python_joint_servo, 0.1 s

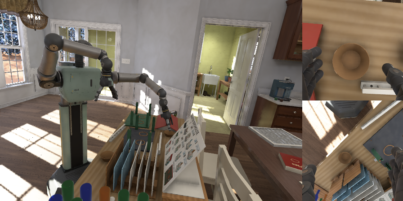R joints 139 5 -104 103 -68 45 101, 407 52 386, 0 0 -100, 0 100 0, 126, tips 0 -75 145, 23 74 147, 0 74 147, -23 74 147. L joints 101 70 -120 80 -57 -10 -129, 569 604 95, 27 23 -93, 65 -76 0, 106, tips 0 63 145, 23 -61 146, 0 -61 146, -23 -61 146. Torso joints 674. Base. Camera 1441 -510 709, -69 67 -27, 68 73 9
right.servo_j([2.419, 0.085, -1.810, 1.798, -1.194, 0.784, 1.764])
right.gripper.move(0.126)
right.move_thumb(0.000, -0.075, 0.145)
right.move_index(0.023, 0.074, 0.147)
right.move_middle(0.000, 0.074, 0.147)
right.move_ring(-0.023, 0.074, 0.147)
left.servo_j([1.755, 1.214, -2.103, 1.404, -1.000, -0.166, -2.250])
left.gripper.move(0.106)
left.move_thumb(0.000, 0.063, 0.145)
left.move_index(0.023, -0.061, 0.146)
left.move_middle(0.000, -0.061, 0.146)
left.move_ring(-0.023, -0.061, 0.146)
torso.move(0.674)
base.move(0.000, 0.000, 0.000)

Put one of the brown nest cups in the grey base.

left.servo_j([1.753, 1.221, -2.097, 1.412, -1.005, -0.166, -2.250])
